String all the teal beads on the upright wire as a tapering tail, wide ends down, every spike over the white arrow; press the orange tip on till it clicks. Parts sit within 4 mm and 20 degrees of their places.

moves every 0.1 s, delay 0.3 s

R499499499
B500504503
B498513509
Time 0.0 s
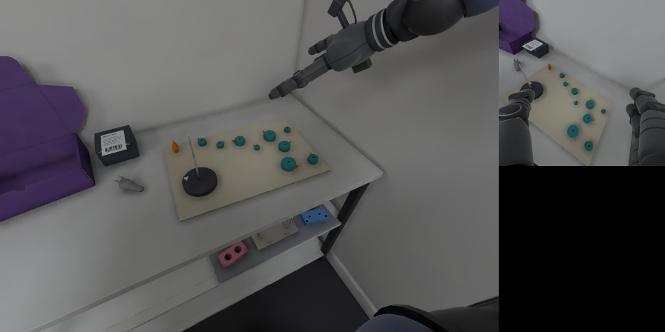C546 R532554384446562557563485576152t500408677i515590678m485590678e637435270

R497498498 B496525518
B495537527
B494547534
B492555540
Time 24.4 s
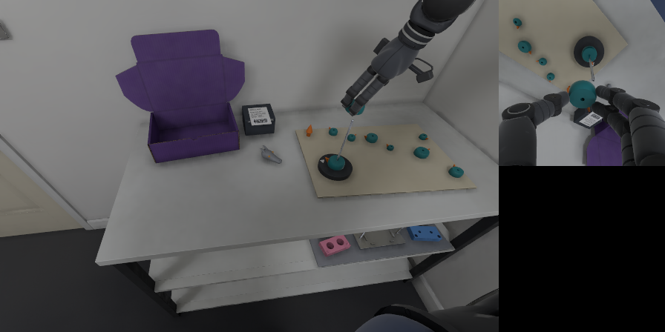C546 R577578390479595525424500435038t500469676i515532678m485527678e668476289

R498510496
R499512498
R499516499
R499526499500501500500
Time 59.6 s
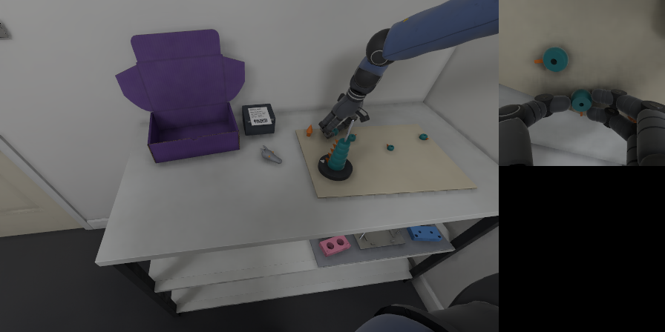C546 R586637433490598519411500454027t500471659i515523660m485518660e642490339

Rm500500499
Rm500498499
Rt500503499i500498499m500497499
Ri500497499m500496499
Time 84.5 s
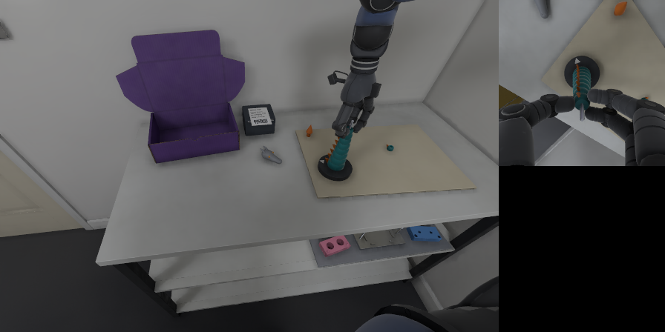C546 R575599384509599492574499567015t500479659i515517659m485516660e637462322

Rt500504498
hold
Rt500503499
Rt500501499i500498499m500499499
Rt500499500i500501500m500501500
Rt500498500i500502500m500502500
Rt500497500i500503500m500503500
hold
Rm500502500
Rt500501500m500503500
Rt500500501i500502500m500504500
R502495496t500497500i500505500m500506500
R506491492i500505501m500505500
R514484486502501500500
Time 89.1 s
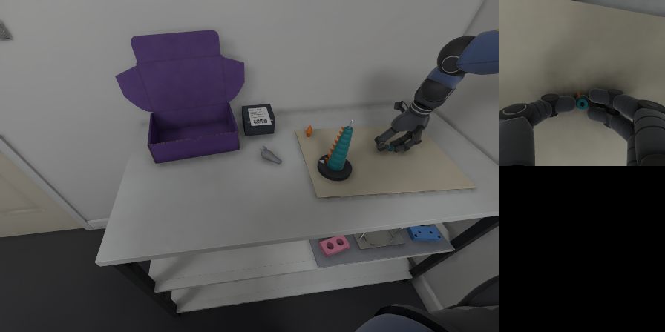C546 R633639408498599513599500515016t500480658i515518660m485518660e673504307

R499498498t500499499i500494499m500500499
Rt500499499i500494499
Rt500502499i500498498m500498499
Rt500505498i500499498m500497499
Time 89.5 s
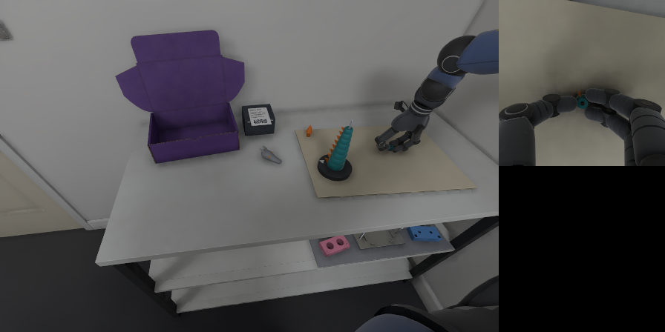C546 R633638408498599513599500515010t500482659i515514661m485515661e673504307

hold
Ri500498499
Rm500496498
hold
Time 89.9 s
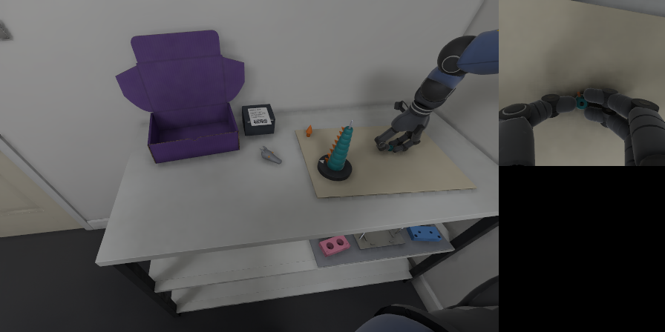C546 R632638408498599513599500515010t500481659i515512661m485514660e673504307

Ri500497498
R499497499
R499492499
R499485499
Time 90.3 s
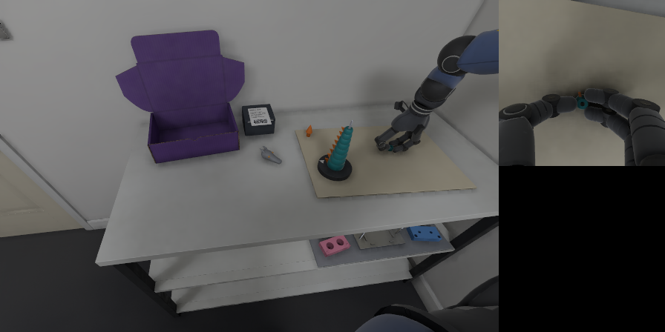C546 R632638408498599513599500515010t500481658i515513661m485515660e673504307

R497472498501499499500e501495494
R493462496502497498500
R483457491505494496500t500504499m500495498
R473457487507491494500
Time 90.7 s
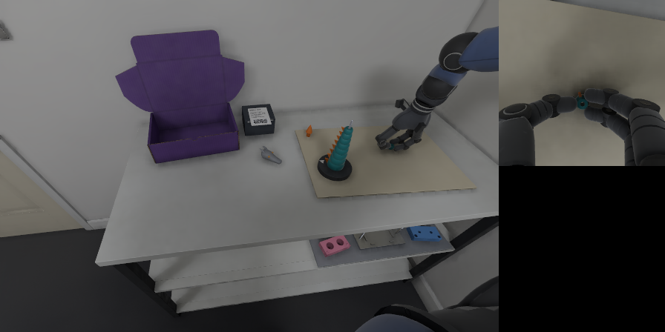C546 R632636408498599513599500515010t500482658i515513661m485515660e673503306

R466459483507488493500t500505498i500496498m500494497
R462461482506487494500e497483490
R461462482504487495500e494481493
R461463482501486496500e490477497
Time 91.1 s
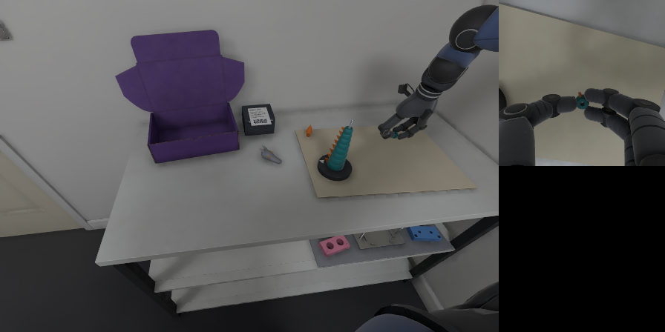C546 R626619405502598520597493523010t500482659i515513661m485515661e674497299

R461463482498486498500
R460463482495486501500
R460464482491485503500
R461466482489485505500
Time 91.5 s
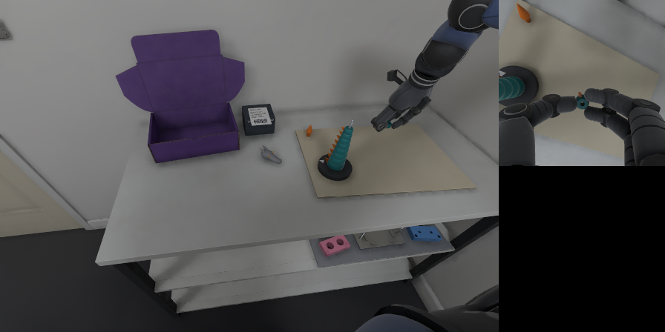C546 R610603398505596528590483541010t500482659i515513661m485515661e671486296

R461472483490487506500
R464480484491489505500
R473490488494493503500
R482498492497497502500
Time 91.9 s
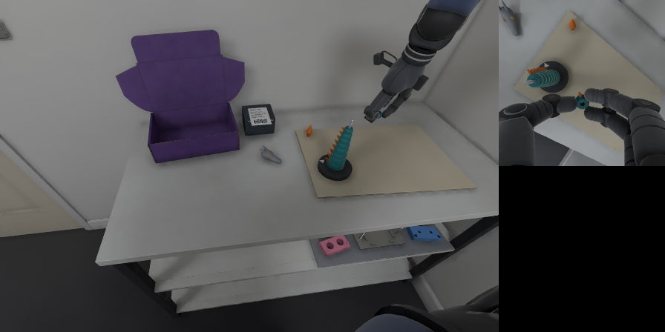C546 R593588391498598518579490561010t500482659i515513661m485514661e664474296

R491501495e503507504
R497499498t500503499i500497499
R499498499500499501500
hold
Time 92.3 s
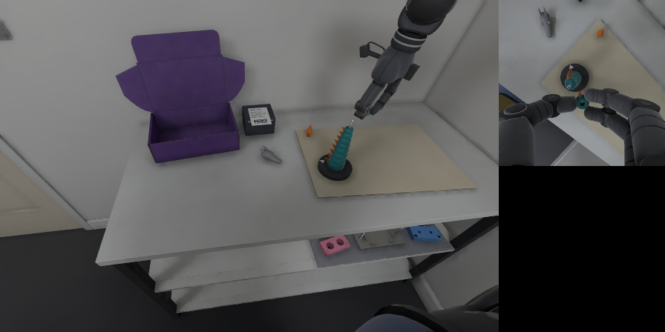C546 R581584385492599510572499569010t500482659i515513661m485514661e659469299

Ri500498499
R498499499
R494501499
R488502498500498499500
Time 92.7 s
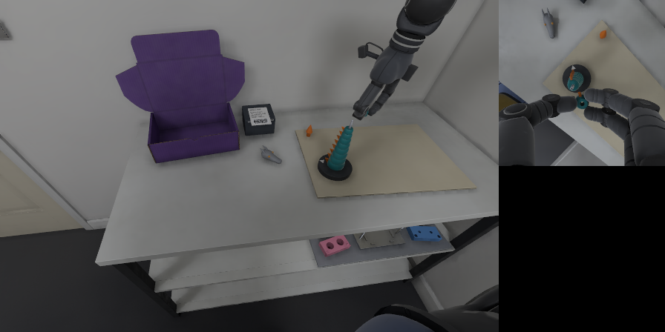C546 R581584385491599509571500570010t500481659i515513661m485514661e660470299

R485504497500497498500
R485507497500497498500
R491508498
R496509498
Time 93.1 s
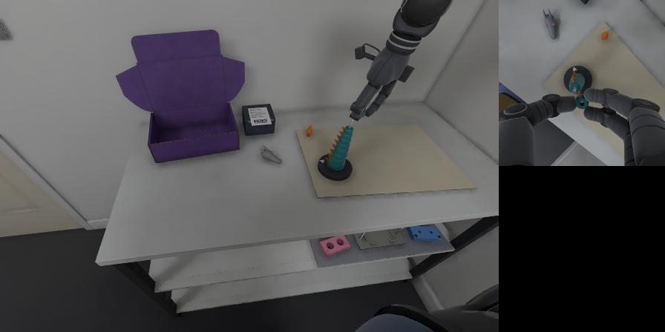C546 R578585385492599509571500571010t500481659i515513661m485514661e658469301

R499509498
R500509499
R499510499
R499509499
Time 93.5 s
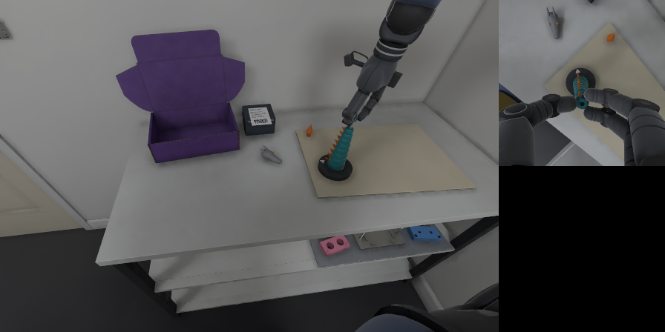C546 R575589385493599509569498573010t500481659i515513661m485514660e655468305

R499508499
R499506499
R499503499
hold
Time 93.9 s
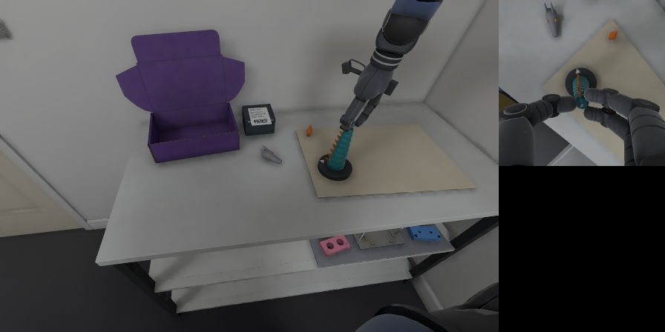C546 R575593385493599509569498573010t500481659i515513661m485514660e655469307

Rt500505498m500495497
hold
R499499499m500494497
hold
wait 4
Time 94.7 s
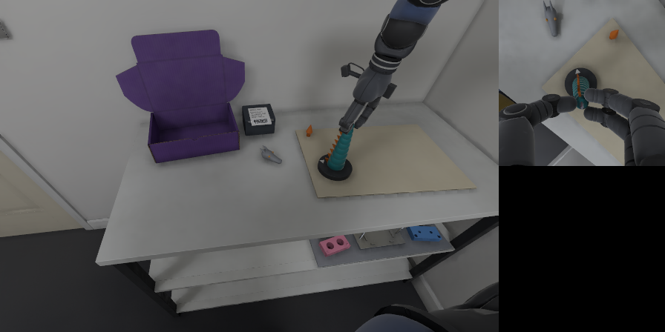C546 R575595385493599509569498573010t500481659i515513661m485514660e655470307

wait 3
Rt500502499i500499500m500497499
Rt500499500i500501500m500501500
Rt500498500i500502500m500502500
Rt500497500i500503500m500503500
R499498499
Ri500502500
Rt500501500i500504500m500501500
Rt500502500i500503500
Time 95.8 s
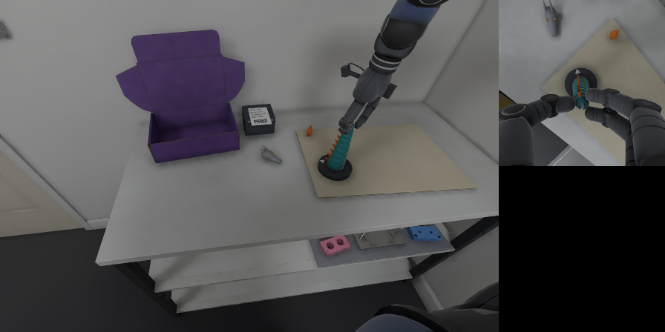C546 R574595385493599509569498573014t500479659i515515661m485516660e655470307

R497496501t500494500i500510499m500509500
R493492504t500492500i500509499m500510500
R487488512501501499500
R482485521503502499500
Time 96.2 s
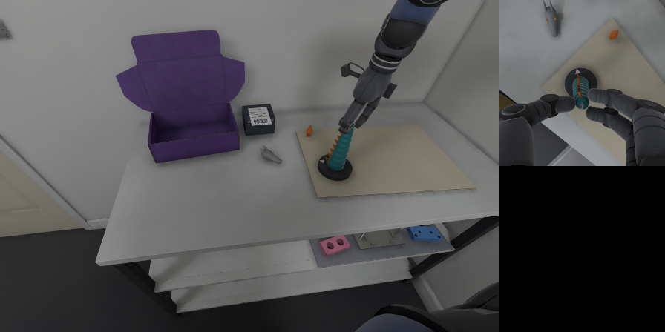C546 R574595385493599509569498573016t500479659i515518661m485518660e655470307

R481494531507503498500
R484511538510505497500
R488527544509508498500e478509536
R490534547505509499500e475516543
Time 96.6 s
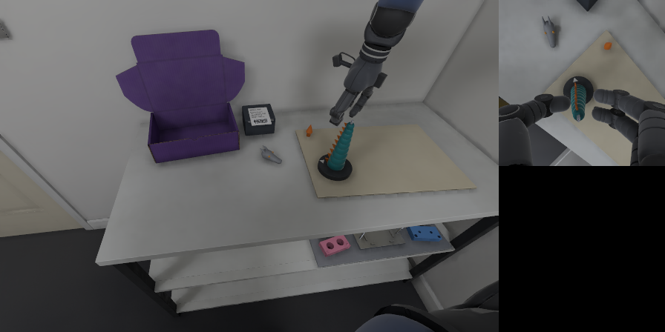C546 R569590392494599512570495571033t500471659i515526660m485527660e649465311

R491536548499508499500e469519548
R490537547493508500500
R491538544489508501500
R493537538487507501500
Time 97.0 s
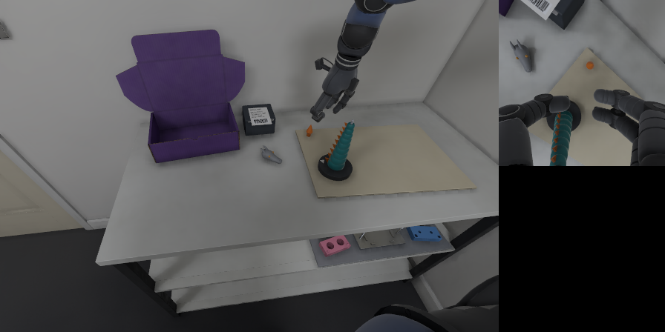C546 R564602412500598520577487562033t500471659i515527660m485527660e637466326

R495531525490505501500
R497523511496503501500
R500513501500502500500
hold
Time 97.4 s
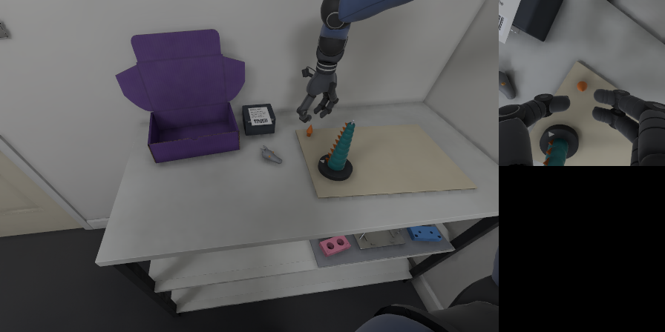C546 R561618429500600502583499555033t500471659i515527660m485527660e619475347

hold
hold
R499500499
R499503497
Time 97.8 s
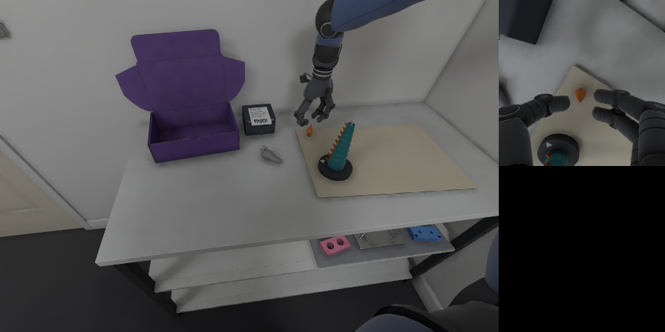C546 R561623431500600500585500553033t500471659i515527660m485527660e615479352

R500507495e504510504
R500512494
R500515495
R499515497
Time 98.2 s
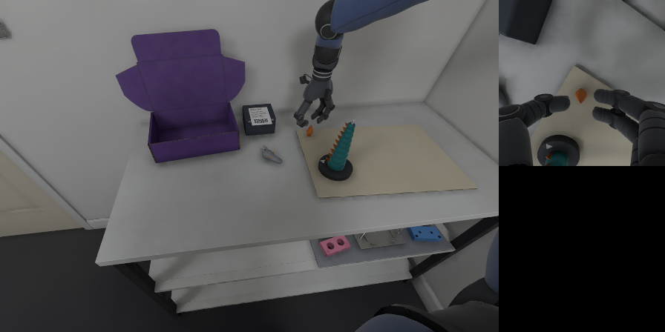C546 R561625430500600500585500553033t500471659i515527660m485527660e615480352

R499514499t500507500i500496500m500496500
R499512499i500495500m500495500
R500509499t500506500m500495500
R500504499i500495500m500495500
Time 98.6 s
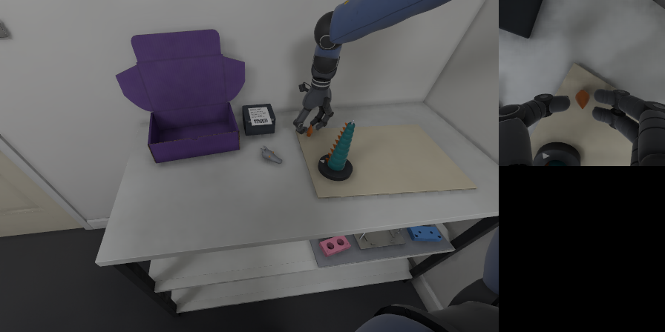C546 R561632429500600500585500553033t500471659i515527660m485527660e616483354

Rt500502500i500495500m500495500
Rt500497500i500495500m500495500
Ri500495500m500495500
Ri500495500m500495500
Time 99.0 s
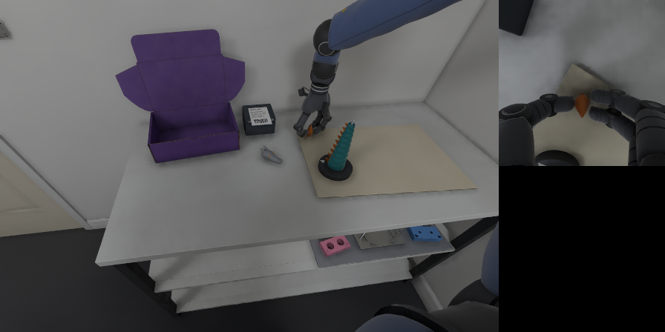C546 R561635429500600500585500553020t500478659i515521660m485521660e616486356

Ri500495500m500495500
Ri500495500m500495500
Ri500495500m500499500
Rt500505499i500500499
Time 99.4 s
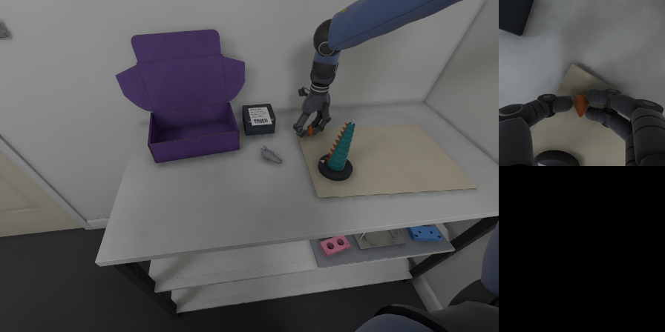C546 R561636429500600500585500553017t500475659i515515660m485515660e616486356

Rt500507498i500500499m500499499
hold
Rt500505498i500497499m500496498
Ri500496498m500495498
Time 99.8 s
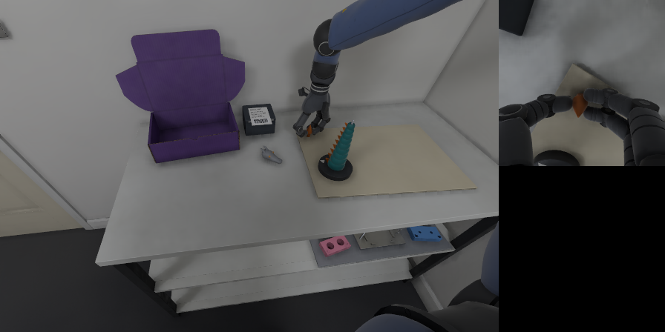C546 R561635429500600500585500553015t500476659i515513660m485514660e616486356

hold
Rt500505498
R499497499
R499491499
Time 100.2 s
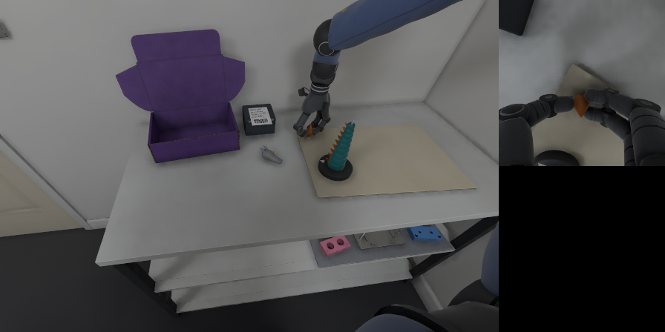C546 R561636429500600500585500553013t500478659i515513660m485514660e616486356

R500482498
R505467497502500500500e511488487
R511455496505500499500e520482478
R521449492509500499500
R527449486512500499500t500506497i500495498m500495497
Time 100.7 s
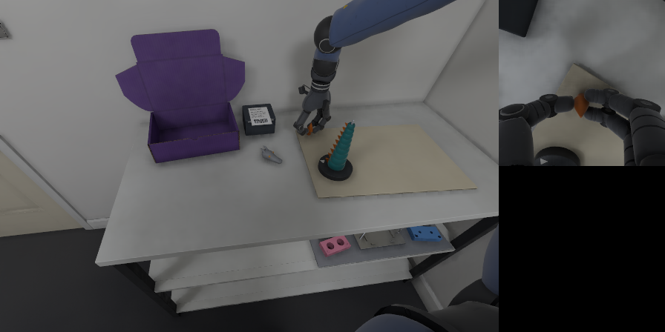C546 R561632429500600500585500553013t500478659i515513660m485513660e616484354

R527450478510500499500
R523450471506500499500t500506498
R516453463501500499500i500496498e529485459
R510457457496500499500
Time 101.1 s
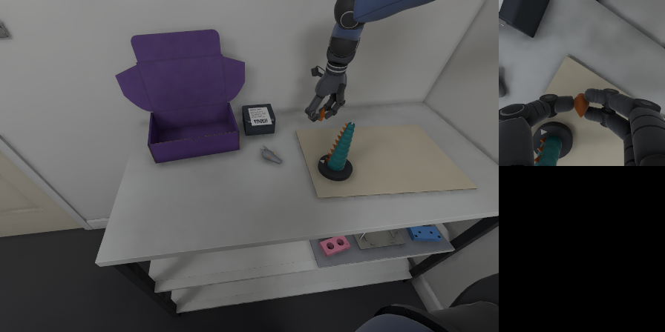C546 R569613426501599513585492553013t500478659i515513660m485513660e629474339

R505461452492500500500
R500466451489500500500
R498473450488500500500
R499480453489500500500e506494484
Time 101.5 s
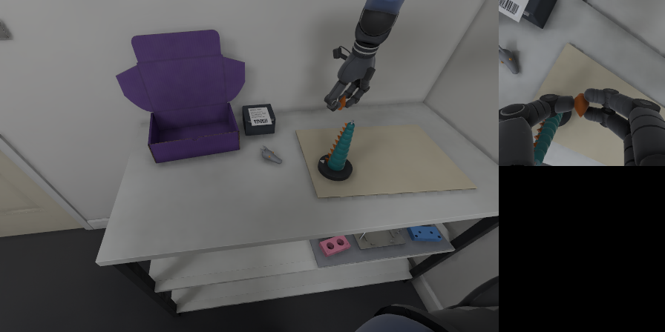C546 R577593411501598517585490552012t500478659i515513660m485513660e642466320

R502490463492500500500e509501489
R504498477e508504494
R502501489
hold
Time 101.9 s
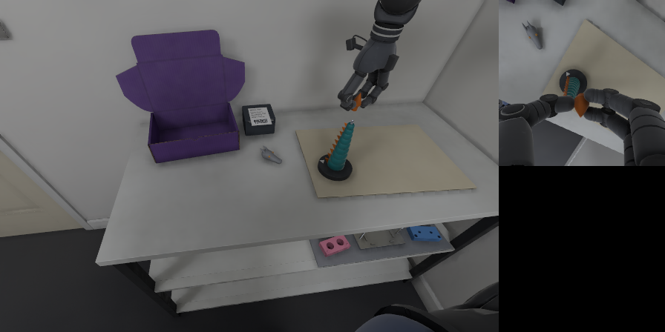C546 R577581390500600504585498553012t500478659i515513660m485513660e647461308

hold
hold
R499499498499500500500
R497500498
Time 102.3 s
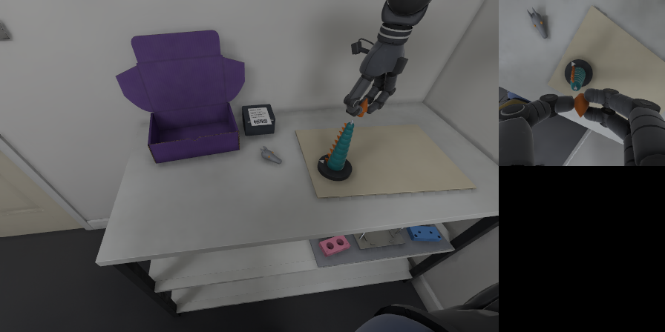C546 R578582385500600501585500553012t500478659i515513660m485513660e649461306

R492502499
R490505500
R491507500
R494505499
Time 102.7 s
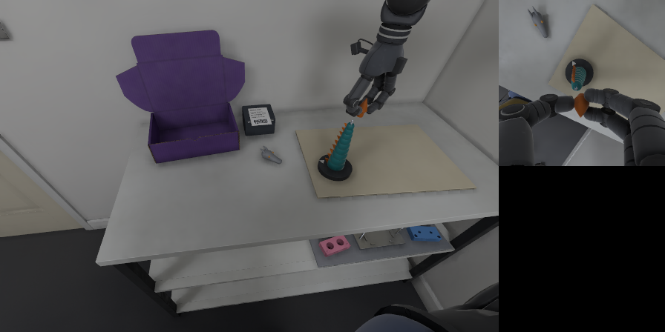C546 R578582384500600500585500553012t500478659i515513660m485513660e648461307

R498502498
hold
hold
hold
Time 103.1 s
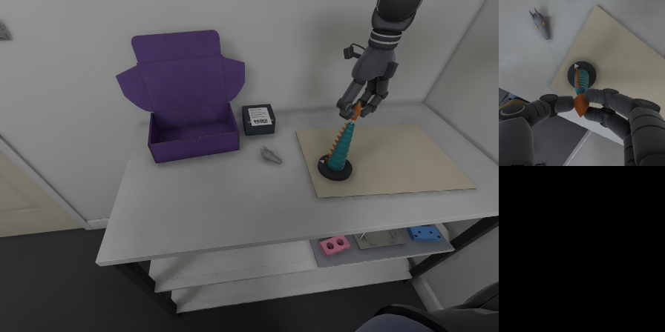C546 R575585385500600499585500553012t500478659i515513660m485513660e646461309

R498499499
R499501499
R499502499
R499502499
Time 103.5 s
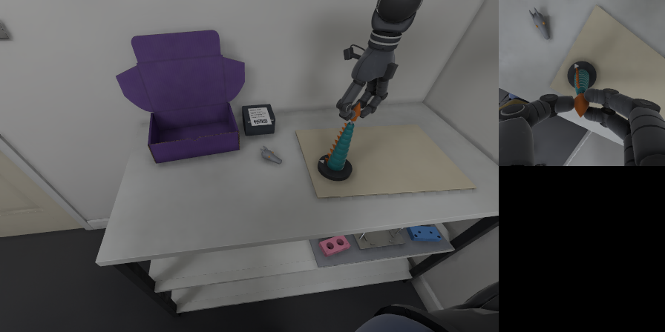C546 R575585385500600500585500553012t500478659i515513660m485513660e646461309

R499502498
R499502498
R499498499
hold
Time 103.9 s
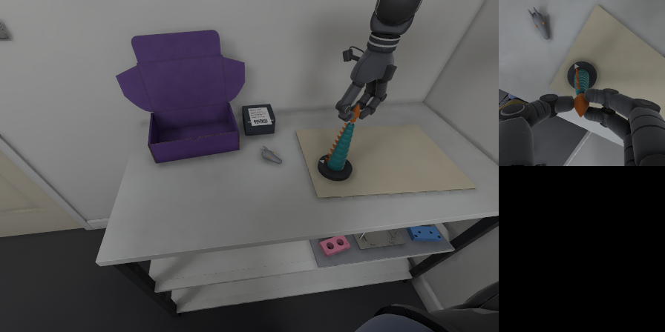C546 R575586385500600499585500553012t500478659i515512660m485513660e646462310

hold
hold
hold
hold
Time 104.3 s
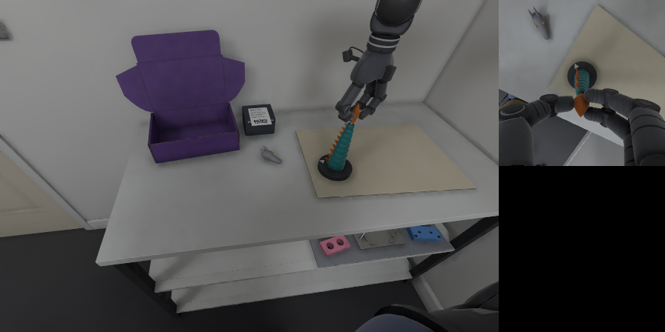C546 R575586385500600500585500553012t500478659i515512660m485513660e646462310

Rt500506497m500495498
R500500499t500508496i500495498m500493497
R500502498i500494498
R499503498
R499504499
R499505499
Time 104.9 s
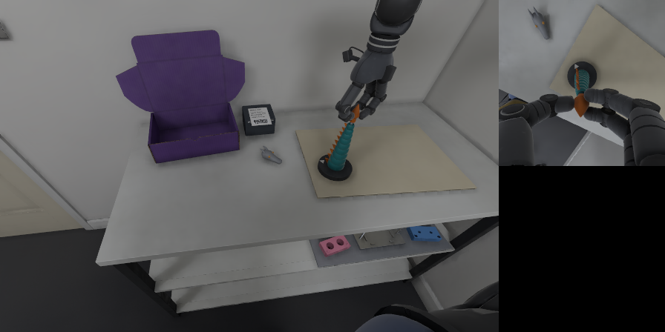C546 R575586385500600500585500553012t500478659i515512660m485513660e646462310

R499505499
R499506498
R499507498
R500508498
